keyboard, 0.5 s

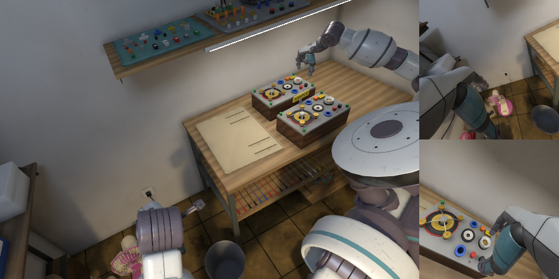R 414 706 1199, -1 100 2, -39 -3 92, 45, tips 22 13 153, 21 103 155, 8 54 93. L -232 652 308, 0 100 0, 69 0 -72, 119, tips 21 14 152, 30 -130 154, 6 -130 154. Base. Camera 944, -11 69 72, 99 16 0

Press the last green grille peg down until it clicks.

R> d59 f2 s7 k1 q1
